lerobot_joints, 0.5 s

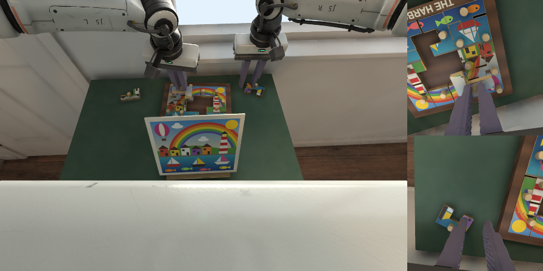R joints 92 22 -109 70 -85 71 -134, 579 -146 64, 8 1 -100, -2 100 1, 27. L joints 94 21 -107 86 -98 66 -122, 551 71 80, 24 -5 -97, 18 98 0, 10. Torso joints 334. Base. Head 0 62. Camera 134 0 524, 47 0 -88, 0 -100 0
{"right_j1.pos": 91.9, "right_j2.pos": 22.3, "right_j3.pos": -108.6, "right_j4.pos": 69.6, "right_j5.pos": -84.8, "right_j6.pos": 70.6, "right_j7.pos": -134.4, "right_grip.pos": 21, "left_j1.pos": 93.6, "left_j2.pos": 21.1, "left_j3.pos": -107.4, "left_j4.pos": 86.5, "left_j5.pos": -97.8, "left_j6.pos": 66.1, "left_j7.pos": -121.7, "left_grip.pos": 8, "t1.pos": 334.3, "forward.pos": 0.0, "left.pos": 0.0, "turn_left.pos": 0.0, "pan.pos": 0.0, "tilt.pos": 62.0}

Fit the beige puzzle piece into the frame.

{"right_j1.pos": 91.2, "right_j2.pos": 25.4, "right_j3.pos": -108.5, "right_j4.pos": 66.1, "right_j5.pos": -86.1, "right_j6.pos": 68.5, "right_j7.pos": -138.9, "right_grip.pos": 21, "left_j1.pos": 91.8, "left_j2.pos": 11.2, "left_j3.pos": -106.6, "left_j4.pos": 81.2, "left_j5.pos": -98.7, "left_j6.pos": 66.7, "left_j7.pos": -117.6, "left_grip.pos": 0, "t1.pos": 334.1, "forward.pos": 0.2, "left.pos": 0.0, "turn_left.pos": 0.0, "pan.pos": -0.1, "tilt.pos": 61.9}
